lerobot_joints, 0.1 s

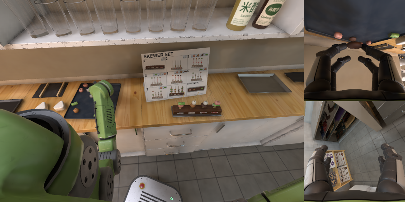R joints 47 -16 53 85 84 129 -14, 215 -615 101, -44 -61 -66, -1 74 -68, 126, tips 18 -74 147, 18 74 147, -18 74 147, -18 -74 147. L joints 28 -7 29 105 128 96 84, 488 523 97, 42 66 -62, -84 54 0, 33, tips 18 23 147, 18 -25 147, -18 -17 145, -18 18 145. Torso joints 673. Base. Head 19 52. Camera 103 25 663, 58 20 -79, 33 -94 0
{"right_j1.pos": 47.3, "right_j2.pos": -16.3, "right_j3.pos": 53.3, "right_j4.pos": 85.2, "right_j5.pos": 84.3, "right_j6.pos": 129.2, "right_j7.pos": -14.2, "right_grip.pos": 100, "right_thumb_x.pos": 18.4, "right_thumb_y.pos": -73.9, "right_thumb_z.pos": 146.7, "right_index_x.pos": 18.4, "right_index_y.pos": 73.8, "right_index_z.pos": 146.7, "right_middle_x.pos": -18.4, "right_middle_y.pos": 73.8, "right_middle_z.pos": 146.7, "right_ring_x.pos": -18.4, "right_ring_y.pos": -73.7, "right_ring_z.pos": 146.7, "left_j1.pos": 28.0, "left_j2.pos": -7.1, "left_j3.pos": 28.9, "left_j4.pos": 105.1, "left_j5.pos": 128.0, "left_j6.pos": 95.9, "left_j7.pos": 84.4, "left_grip.pos": 26, "left_thumb_x.pos": 18.0, "left_thumb_y.pos": 23.4, "left_thumb_z.pos": 146.7, "left_index_x.pos": 18.4, "left_index_y.pos": -25.2, "left_index_z.pos": 147.1, "left_middle_x.pos": -18.4, "left_middle_y.pos": -17.1, "left_middle_z.pos": 145.3, "left_ring_x.pos": -18.4, "left_ring_y.pos": 17.8, "left_ring_z.pos": 145.0, "t1.pos": 673.4, "forward.pos": 0.0, "left.pos": 0.0, "turn_left.pos": 0.0, "pan.pos": 19.5, "tilt.pos": 52.3}

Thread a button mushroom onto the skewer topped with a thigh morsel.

{"right_j1.pos": 47.3, "right_j2.pos": -16.3, "right_j3.pos": 53.3, "right_j4.pos": 85.2, "right_j5.pos": 84.3, "right_j6.pos": 129.3, "right_j7.pos": -14.2, "right_grip.pos": 100, "right_thumb_x.pos": 18.4, "right_thumb_y.pos": -73.8, "right_thumb_z.pos": 146.7, "right_index_x.pos": 18.4, "right_index_y.pos": 73.6, "right_index_z.pos": 146.7, "right_middle_x.pos": -18.4, "right_middle_y.pos": 73.6, "right_middle_z.pos": 146.7, "right_ring_x.pos": -18.4, "right_ring_y.pos": -73.6, "right_ring_z.pos": 146.7, "left_j1.pos": 19.0, "left_j2.pos": -8.0, "left_j3.pos": 33.1, "left_j4.pos": 106.0, "left_j5.pos": 119.8, "left_j6.pos": 106.3, "left_j7.pos": 82.4, "left_grip.pos": 14, "left_thumb_x.pos": 18.0, "left_thumb_y.pos": 17.6, "left_thumb_z.pos": 145.1, "left_index_x.pos": 18.4, "left_index_y.pos": -16.5, "left_index_z.pos": 145.2, "left_middle_x.pos": -18.4, "left_middle_y.pos": -17.0, "left_middle_z.pos": 145.4, "left_ring_x.pos": -18.4, "left_ring_y.pos": 17.7, "left_ring_z.pos": 145.1, "t1.pos": 673.4, "forward.pos": 0.0, "left.pos": 0.1, "turn_left.pos": 0.0, "pan.pos": 19.6, "tilt.pos": 52.2}
